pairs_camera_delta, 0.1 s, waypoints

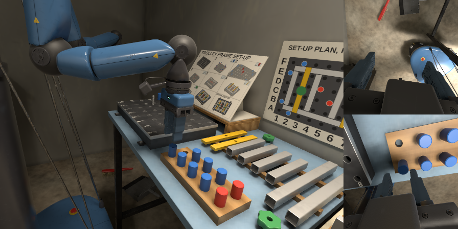R 4 53 537, -9 93 35, 50 35 -79, 36. L -366 -274 1231, -9 94 34, 55 33 -77, 94. Base. Camera 331, 9 -94 -34

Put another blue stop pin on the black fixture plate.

R: position x=+1 y=+13 z=+0 rotation rx=-0.7 ry=-0.4 rz=-0.1 | L: position x=+0 y=+0 z=+1 | base forward=+0 left=+0 turn_left=+0.0
